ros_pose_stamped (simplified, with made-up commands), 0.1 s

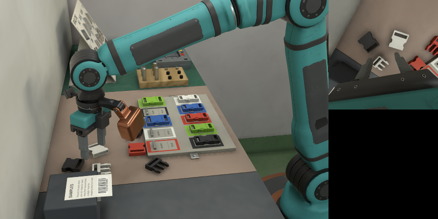R 754 -8 56, 4 -3 -100, -65 -76 0, 62. Camera 756 857 614, -20 -86 -47, -97 23 -1
pose: {position: {x: 0.7536, y: -0.0085, z: 0.0555}, orientation: {x: 0.938, y: -0.345, z: 0.024, w: 0.008}}
gripper: {position: 0.0623}

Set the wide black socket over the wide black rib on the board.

pose: {position: {x: 0.7898, y: -0.0061, z: 0.0535}, orientation: {x: 0.979, y: -0.196, z: 0.060, w: 0.013}}
